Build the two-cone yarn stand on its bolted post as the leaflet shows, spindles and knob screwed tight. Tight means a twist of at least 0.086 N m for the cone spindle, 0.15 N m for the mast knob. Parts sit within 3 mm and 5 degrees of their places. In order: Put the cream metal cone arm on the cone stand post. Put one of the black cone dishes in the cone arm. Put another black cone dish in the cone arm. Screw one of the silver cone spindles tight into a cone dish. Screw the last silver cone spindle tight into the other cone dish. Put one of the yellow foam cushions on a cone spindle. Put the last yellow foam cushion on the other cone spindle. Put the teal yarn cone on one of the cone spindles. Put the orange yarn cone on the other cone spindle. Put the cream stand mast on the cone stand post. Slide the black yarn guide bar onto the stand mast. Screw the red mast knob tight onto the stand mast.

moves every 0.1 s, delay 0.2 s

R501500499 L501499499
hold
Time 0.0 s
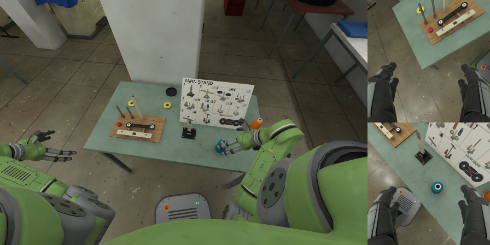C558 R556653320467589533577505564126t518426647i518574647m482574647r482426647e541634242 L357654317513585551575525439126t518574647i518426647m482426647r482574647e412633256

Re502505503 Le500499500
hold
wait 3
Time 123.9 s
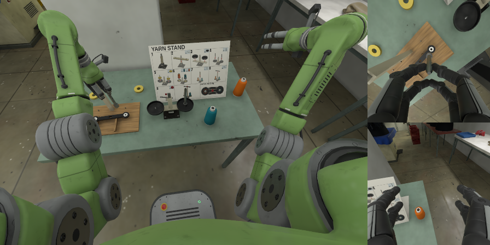C558 R600578392508553584599501490116t518434647i518566647m482566646r482434647e568598290 L415613359500600500578500437007t519512646i518489646m482496644r482507644e434576288

L501499499501500500500
hold
hold
B500496500
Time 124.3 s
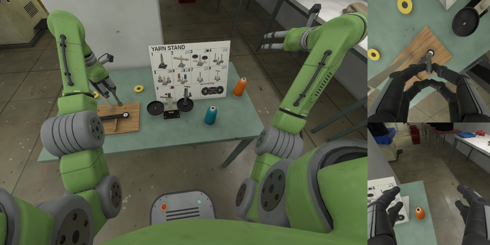C558 R600578392508553584599501490116t518434647i518566647m482566646r482434647e568598289 L418614361500600500578500437007t519512646i518489646m482496644r482507644e435576290

B500485500
B500473500
B500469500
B500476500
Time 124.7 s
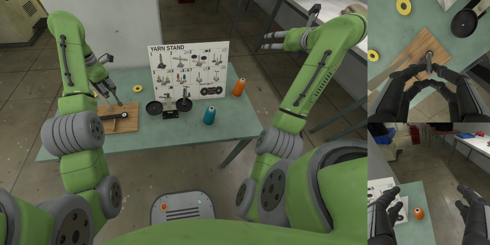C558 R600577392509553584599500490116t518434647i518566647m482566646r482434647e570598290 L419615362501600500578500437007t519512646i518489646m482496644r482507644e438576290

L501499499
hold
hold
hold
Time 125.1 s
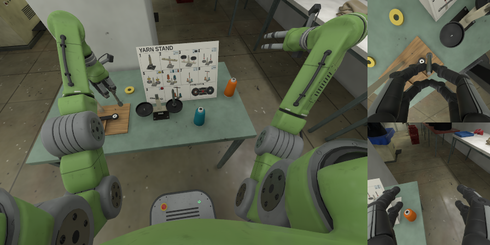C558 R598579392508553584599501490116t518434647i518566647m482566646r482434647e565598289 L416614361499600500578501437007t519512646i518489646m482496644r482507644e432576290

hold
hold
hold
hold
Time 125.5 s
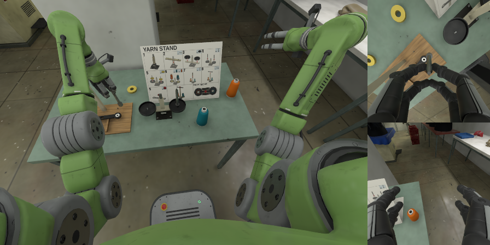C558 R600578392509553584599500490116t518434647i518566647m482566646r482434647e569598290 L418614362500600500578500437007t519512646i518489646m482496644r482507644e436576290

hold
L502499499500497500500
L510498499500493500500
L518497499500488500500
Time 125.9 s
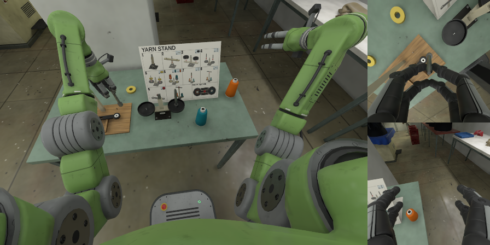C558 R600578392508553584599501490116t518434647i518566647m482566646r482434647e568598290 L418614362500600500578500438007t519512646i518489646m482496644r482507644e435576290

L523498499500485500500
L529497499500481500500
L533497499500477500500
L536498499500475500500
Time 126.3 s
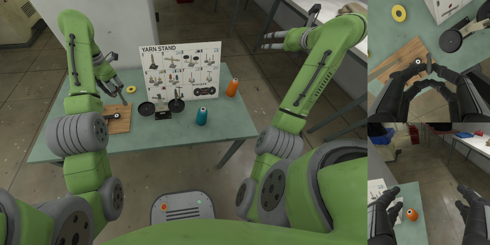C558 R600578392508553584599501490116t518434647i518566647m482566646r482434647e568598290 L426613362500600500589500454007t519512646i518489646m482496644r482507644e438576289

L536500499500475500500
L533503499499477500500e513505503
L528505500499480500500
L522508500500485499500
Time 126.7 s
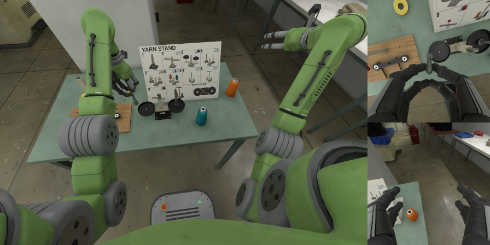C558 R600578392508553584599501490116t518434647i518566647m482566646r482434647e568598290 L442613362499600500599501489007t519512646i518489646m482496644r482507644e445576289

L516511499500489499500
L508512498500494500500
L502511498
L499507499501499499500
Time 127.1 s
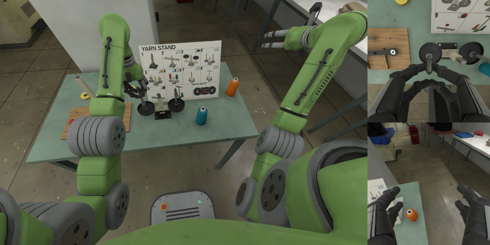C558 R600577392508553584599501490116t518434647i518566647m482566646r482434647e568597290 L451616362499600499600501510007t519512646i518489646m482496644r482507644e449577289

L499502499
L499499499500500500500
hold
hold
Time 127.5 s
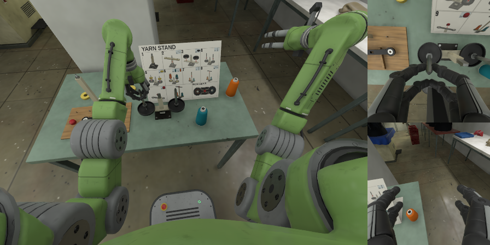C558 R600577392508553584599501490116t518434647i518566647m482566646r482434647e568597290 L451619362500600499599500511007t519512646i518489646m482496644r482507644e449580288

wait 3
L498500499
hold
hold
Lt499484493i501523488m500517491r500483491
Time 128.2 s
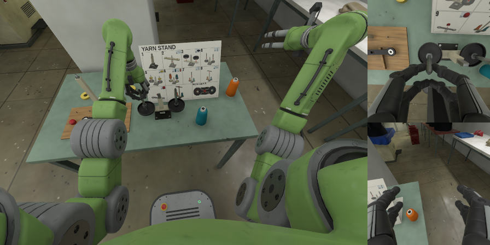C558 R600577392508553584599501490116t518434647i518566647m482566646r482434647e568597290 L451619362499600499599501511007t519512646i518489646m482496644r482507644e449579288

hold
L501499498
L502498498
L502498498t500485493i501522489m500516491r500484492
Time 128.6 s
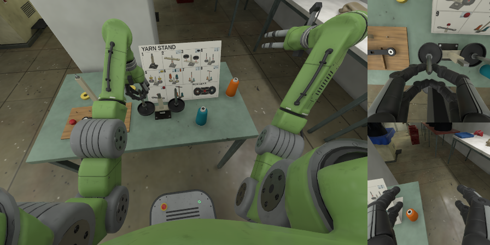C558 R600577392508553584599501490116t518434647i518566647m482566646r482434647e568597290 L451619362499600499599501511007t518512646i518489646m482496644r482507644e449579288

Li501522489
Li501521489m500515492r500485492
Li501521489
Lt500486493
L500501499501500500500
L499503499502500500500
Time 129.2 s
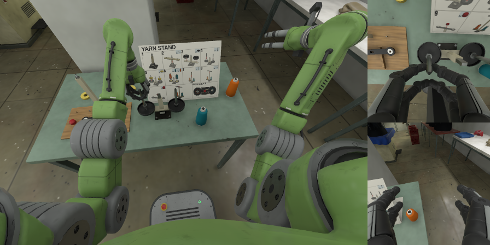C558 R600577392508553584599501490116t518434647i518566647m482566646r482434647e568597290 L451619361499600499599501511007t518512646i518489646m482496644r482507644e449579288

L499504499
L499504499501500499500
L499504499
L499504499
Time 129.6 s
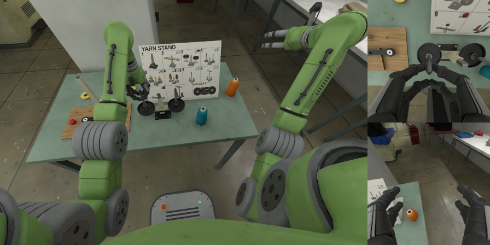C558 R600577392508553584599501490116t518434647i518566647m482566646r482434647e568597290 L451620362499600501599501511007t518512646i518489646m482496644r482507644e449581287

L500504499
L500503499
L499502499
L499501499
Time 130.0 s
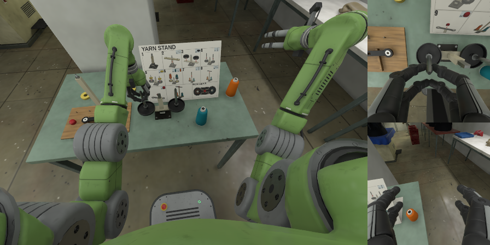C558 R600577392508553584599501490116t518434647i518566647m482566646r482434647e568597290 L452622362500600501599500511007t518512646i518489646m482496644r482507644e449582287

hold
Lt500485493i500522489m500516491r500484492
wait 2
L495501499500525500500
L492501499500550500500
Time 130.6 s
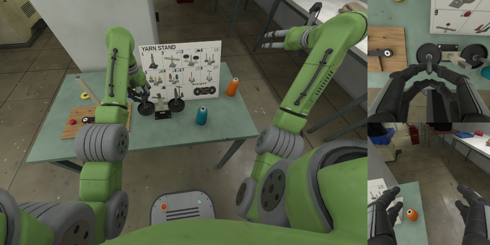C558 R600577392508553584599501490116t518434647i518566647m482566646r482434647e568597290 L451623362500600501599500511007t518512646i518489646m482496644r482507644e449583287

L491501501500558500500
L491501503500559500500
L492501505500560500500
L494500506500559500500e497501510
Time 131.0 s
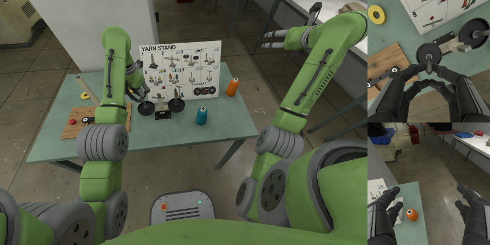C558 R600577392508553584599501490116t518434647i518566647m482566646r482434647e568597290 L449623362501600501589500455007t518512646i518489646m482496644r482507644e448586289

Re500500500 L497500507500559500500e498495509
L498501508500560500500e499497510
L500500508501560500500e500499510
L502500507501559500500e501499510
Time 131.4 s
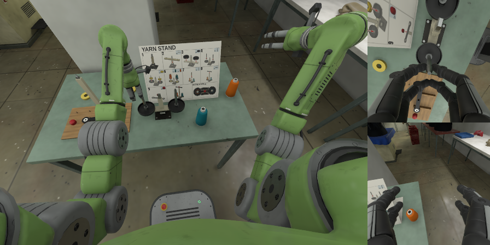C558 R600578392508553584599501490116t518434647i518566647m482566646r482434647e568598290 L447624365502600500521500402007t518512646i518489646m482496644r482507644e447587292

L504500507501559500500e502498509
L506500506500559500500e503499508
L507500504500559500500e504499507
L508500502501559500500e505500504
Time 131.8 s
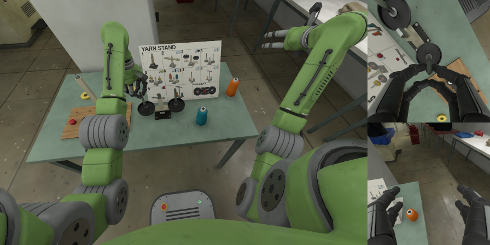C558 R600577392508553584599501490116t518434647i518566647m482566646r482434647e568597290 L447623369502600499437501423007t518512646i518489646m482496644r482507644e447585296

L509500500501559500500e505501501
L509500498501559500500i499521489e505502501
L509500496501560500500i499521489e505502499
L507500495500559500500i499521489e504502497
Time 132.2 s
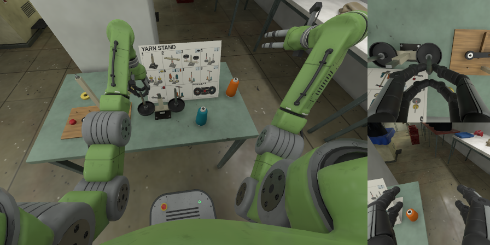C558 R600577392508553584599501490116t518434647i518566647m482566646r482434647e568597290 L451623371501600499400501500007t518512646i518489646m482496644r482507644e449584298

L506500493500559500500i499522490e504503496
L505500491501559500500i499522490e503504493
L503500490501559500500i498522490e502504492
L501500490500560500500i498522489e501503494
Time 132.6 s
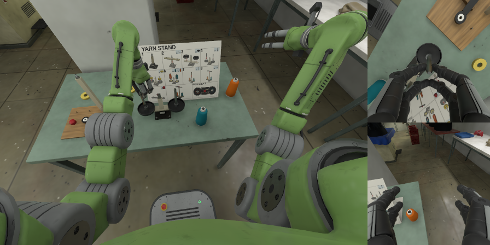C558 R600577392508553584599501490116t518434647i518566647m482566646r482434647e568597290 L455623369499600499446500584007t518512646i518489646m482496644r482507644e451585295

L499500490500560500500i498522489e500502493
L497501490500559500500i498521489m500516492e499504492
L495501491500559500500i498521489
L494500492500555500500t501485493i498521489
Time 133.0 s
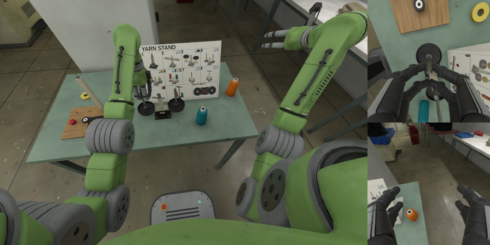C558 R600578392508553584599501490116t518434647i518566647m482566646r482434647e568597290 L455623365499600500522500598007t518512646i518489646m482496644r482507644e451587292

L496500495500534500500i498521489
L498501498499512500500t500485493i498521489
Li498521489r500485492
Li498521489
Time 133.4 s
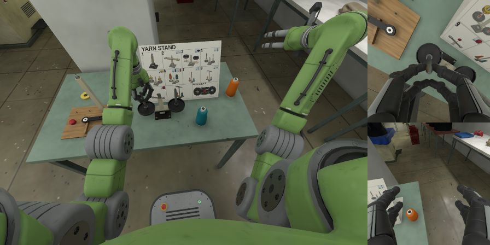C558 R600577392508553584599501490116t518434647i518566647m482566646r482434647e568597290 L454623363499600501582500557007t519511646i518489646m482496644r482507644e451589290

Lt500489495i499516493m500512494r500488494
Lt500496498i500506498m500504498r500496498
Lt500501500i500499500m500499500r500501500
Lt500501500m500499500r500501500
L500500499500497500500t500502500i500499500m500498500r500501500
L501500500500489500500t500502500i500498500m500498500r500502500
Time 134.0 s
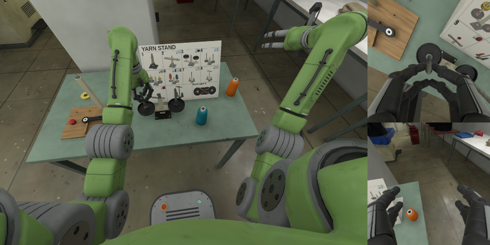C558 R600577392508553584599501490116t518434647i518566647m482566646r482434647e568597290 L454623363499600501582500557009t519512646i518488646m482495644r482508644e450589290

L502500501500479500500t500504500i500496500m500496500r500503500
L503499503500464499500i500497500m500497500r500503500
L503498505501450500500t500502500i500498500m500492501r500505501
L502498507501444500500i500498500m500492501r500505501
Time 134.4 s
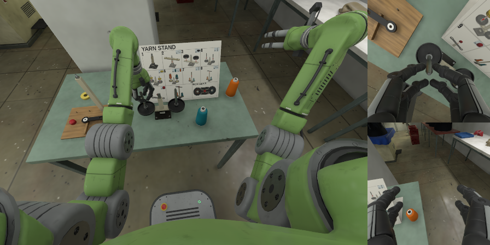C558 R600577392508553584599501490116t518434647i518566647m482566646r482434647e568597290 L454624363499600500572501569015t519515646i518485646m482493644r482510644e451588291

L501499508500444500500m500493501r500505501e501492508
L499500508500444500500m500496501r500503501e500497510
L497500507500444500500m500498501r500502501e499498509
L495499506500443500500t500501501e498498508
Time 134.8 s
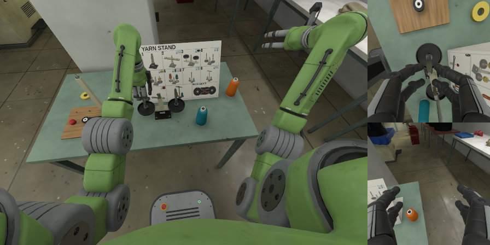C558 R600577392508553584599501490116t518434647i518566647m482566646r482434647e568597290 L455623366499600500501500600019t519517646i518482646m482484645r482516645e451583293

L493499505500443500500e497499508
L492499504501444500500e496499506
L492499503501444500500e496499504
L491500501500443500500e496500503
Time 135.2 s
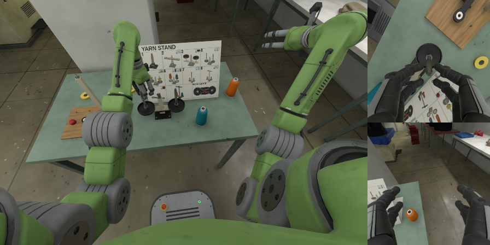C558 R600577392508553584599501490116t518434647i518566647m482566646r482434647e568597290 L453623370500600499419501558021t519518647i518482646m482482646r482518646e450582296

L490499499500443500500e495501502
L491499497500444500500e495501500
L492499495500444500500e496501497
L492499493500443500500e496502496
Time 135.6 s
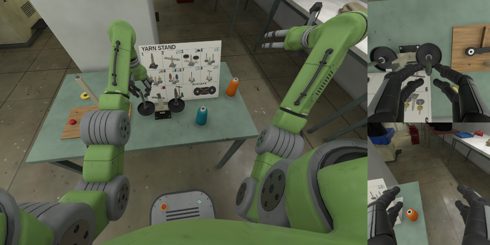C558 R600577392508553584599501490116t518434647i518566647m482566646r482434647e568597290 L450623371500600499401500487021t519518647i518482646m482482646r482518646e449582297

L493500492500443500500e497503495
L495500492500444500500e498503494
L497499491500444500500e498502493
L498499490500443500500e499503492
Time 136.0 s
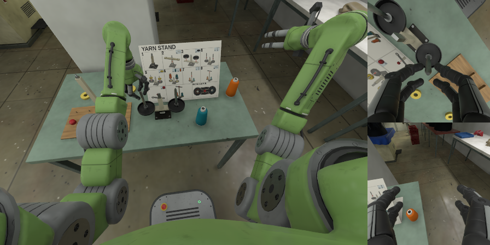C558 R600577392508553584599501490116t518434647i518566647m482566646r482434647e568597290 L447624368501600500453500412021t519518647i518482646m482482646r482518646e447583294

L500500490500443499500e500504492
L502500491500444499500e501503493
L504499491500444500500e502503494
Re500499501 L506499492499443500500e503504497
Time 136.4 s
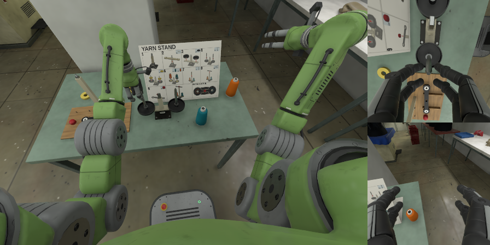C558 R600577392508553584599501490116t518434647i518566647m482566646r482434647e568597290 L447623365501600501526500403021t519518647i518482646m482482646r482518646e447584291

L507500494499443500500e503502497
L507500496500443500500e504500498
L507499497500448500500e503499499
L505499498500467500500e502499501
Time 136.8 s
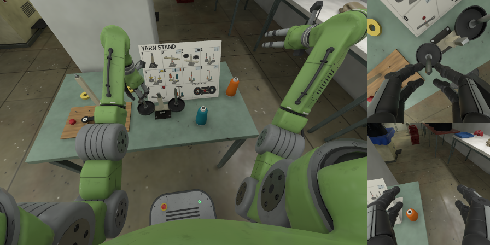C558 R600577392508553584599501490116t518434647i518566647m482566646r482434647e568597290 L449623362500600501590500456021t519518647i518482646m482482646r482518646e448585288

L501499499500488500500
hold
hold
Lt500496499i500502500m500502500r500498500
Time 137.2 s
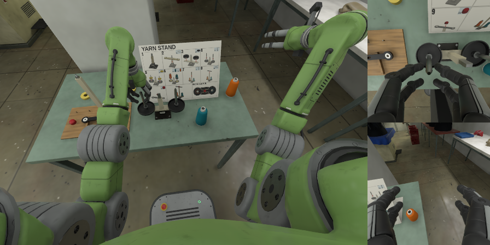C558 R600577392508553584599501490116t518434647i518566647m482566646r482434647e568597290 L451623362500600501600500505021t519518647i518482646m482482646r482518646e449585288

Lt500494499i500505500m500504500r500496500
Lm500505500r500496500
Lt500496500i500505500m500505500r500496500
Lt500501500i500505500m500505500r500496500
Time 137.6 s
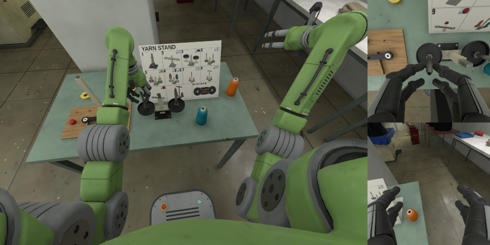C558 R600577392508553584599501490116t518434647i518566647m482566646r482434647e568597290 L451623362500600501600500505014t519514646i518485646m482485646r482515646e449585288

Lt499500500i500501500m500501500r500499500
Lt499491496i500513494m500512495r500488495
Lt500482492i500523488m500522488r500478488
L499500498500504500500t500478488i500528483m500526484r500474484
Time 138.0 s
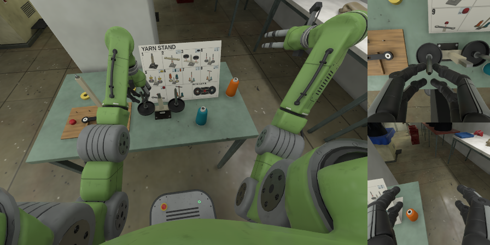C558 R600577392508553584599501490116t518434647i518566647m482566646r482434647e568597290 L451623362500600501600500505010t518514647i518488647m482489646r482511646e449585288

L496499499500524500500t500480490i500527485m500521487r500479488
L492499500500546500500m500521488
L490499502500557500500t500480490i500528485r500479488
L491499504500559499500e496503507
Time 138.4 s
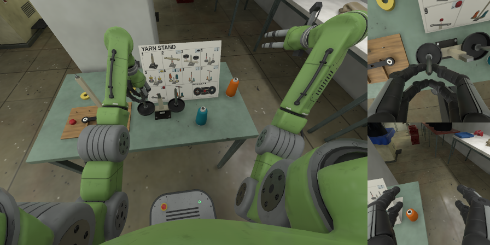C558 R600577392508553584599501490116t518434647i518566647m482566646r482434647e568597290 L450623362500600501595500469006t518511646i518489646m482495643r482505643e449587288

L493499505500559499500e496498507
L494499506501559500500e497497509
L496499507501559500500e498497510
L498499507501559500500e499497511
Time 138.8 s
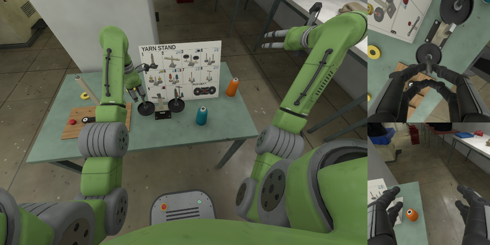C558 R600577392508553584599501490116t518434647i518566647m482566646r482434647e568597290 L447624365501600500536500407006t518511646i518489646m482495643r482505643e447587291

L500499508501559500500e500497510
L502499508500559500500e501497510
L504499506500559500500t500481491i499527485m500520489r500480489e502498510
L506499505501560500500e503498508
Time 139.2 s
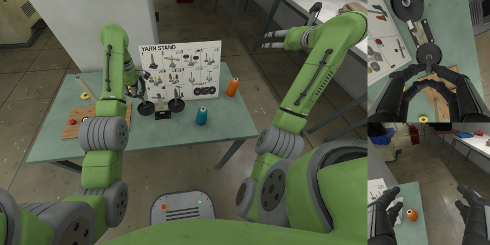C558 R600577392508553584599501490116t518434647i518566647m482566646r482434647e568597290 L447624368501600500461500408006t518511646i518489646m482495643r482505643e447586294

L507499503501559500500e504498506
L508499501500559500500t500482491i499526486e504499504
L509499500500559500500i499526486m500519489r500481490e504500503
L508499498500559500500t500483492i499525487m500518490r500482491e504500501
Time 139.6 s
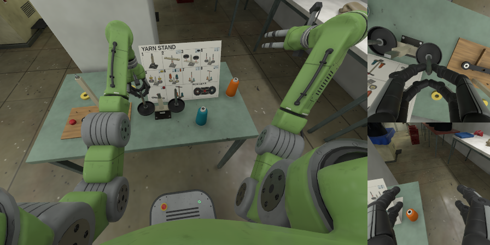C558 R600577392508553584599501490116t518434647i518566647m482566646r482434647e568597290 L450624370501600499404500473006t519511646i518489646m482495643r482505643e448585297

L508499496500559499500i499525487e504501498
L507499494500559499500e504502497
L506499492501559500500i499524488m500517491r500483491e503503495
L504499491501559500500t500484492i499524488e503502493
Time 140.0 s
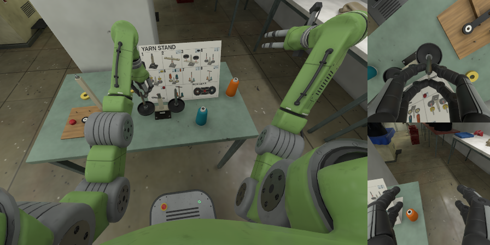C558 R600577392508553584599501490116t518434647i518566647m482566646r482434647e568597290 L454624370500600499418501557007t519511646i518489646m482495643r482506643e450585297

L502499490500559500500i499523488e501502494
L500499490500559500500i499523488m500516491e501503493
L498499490500559500500i499523488r500484491e500502493
L496499490500559500500e499503493
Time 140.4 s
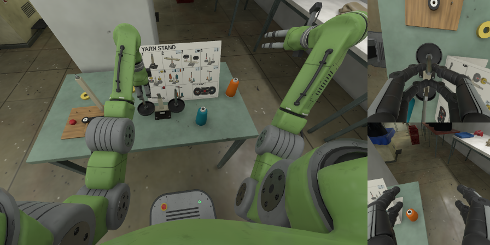C558 R600577392508553584599501490116t518434647i518566647m482566646r482434647e568597290 L455624366499600500493500600007t519511646i518489646m482495644r482506643e451586294

L494499490500559500500e498505494
L494499492500555500500
L495499495500535500500
L497499498i499523488
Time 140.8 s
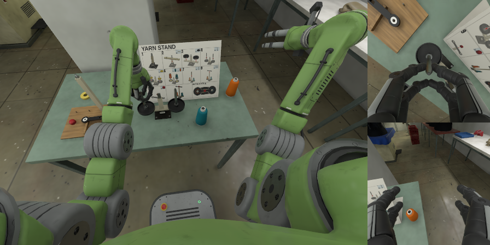C558 R600577392508553584599501490116t518434647i518566647m482566646r482434647e568597290 L454623363500600501579500562007t519511646i518489646m482495643r482506643e450588290

Li499523488
Li499523488
Lt500488495i499518492m500513494r500488494
Lt500496498i500506498m500504498r500496498
